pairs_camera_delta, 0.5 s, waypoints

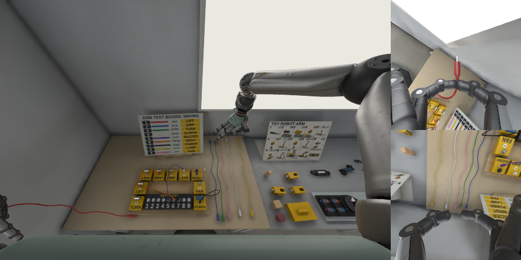R 214 16 725, 0 66 75, -97 19 -16, 16, tips 0 -18 129, 23 103 129, 0 16 130, -23 103 129. L -615 257 422, -36 41 84, -47 -85 21, 0, tips 0 10 129, 23 -103 129, 0 -5 131, -23 -104 128. Base. Head 0 49. Camera 843, 0 -66 -75

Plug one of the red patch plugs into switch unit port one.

R: position x=+0 y=+0 z=+0 rotation rx=+0.1 ry=+0.0 rz=-0.1 grip=-1 thumb thumb_x=+0 thumb_y=+0 thumb_z=+0 index index_x=+0 index_y=-1 index_z=+0 middle middle_x=+0 middle_y=+0 middle_z=+0 ring ring_x=+0 ring_y=-1 ring_z=+0 | L: position x=-12 y=-84 z=+83 rotation rx=+14.6 ry=-0.3 rz=-5.8 thumb thumb_x=+0 thumb_y=-7 thumb_z=-4 index index_x=+0 index_y=-2 index_z=-3 middle middle_x=+0 middle_y=+12 middle_z=-8 ring ring_x=+0 ring_y=+0 ring_z=+0 | base forward=+0 left=+0 turn_left=+0.0 | head pan=+0.1 tilt=+0.0
